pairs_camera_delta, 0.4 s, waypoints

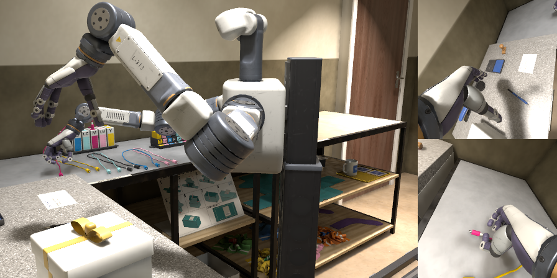R -563 98 1469, 9 99 -7, -95 7 -30, 10, tips 17 29 106, 18 65 108, 6 43 74, -10 40 66, -22 39 60. L -290 -39 829, 0 98 22, 99 2 -11, 96, tips 15 12 123, 21 -106 124, 4 -106 125, -13 -107 122, -28 -104 102. Base. Camera 458, 0 -98 -22

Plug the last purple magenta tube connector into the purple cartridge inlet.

R: position x=+2 y=+45 z=+4 rotation rx=-1.0 ry=-7.9 rz=-2.3 grip=-1 thumb thumb_x=+0 thumb_y=-1 thumb_z=+1 index index_x=+0 index_y=+0 index_z=+0 middle middle_x=+0 middle_y=+0 middle_z=+0 ring ring_x=+0 ring_y=+0 ring_z=+0 little little_x=+0 little_y=+0 little_z=+0 | L: position x=+0 y=+0 z=+0 | base forward=+0 left=+0 turn_left=+0.0
